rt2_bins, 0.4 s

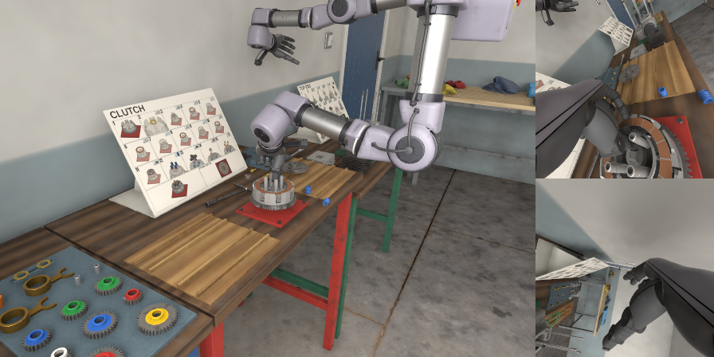R 642 -365 338, -59 -67 -45, 68 -71 16, 96, tips 15 -12 123, 26 105 124, 5 106 125, -16 106 122, -40 102 103. L 375 193 72, 3 -6 -100, -48 88 -7, 1, tips 15 -33 109, 21 -54 110, 5 -44 63, -12 -43 56, -28 -41 51. Base. Camera -110 1017 492, 48 -78 -40, -84 -54 2

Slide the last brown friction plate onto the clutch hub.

0 128 128 128 128 128 128 0 128 128 128 128 128 128 128 128 128 128 128 128 128 128 128 128 128 128 128 128 128 244 127 137 131 129 120 131 128 128 128 128 128 128 128 128 128 128 128 128
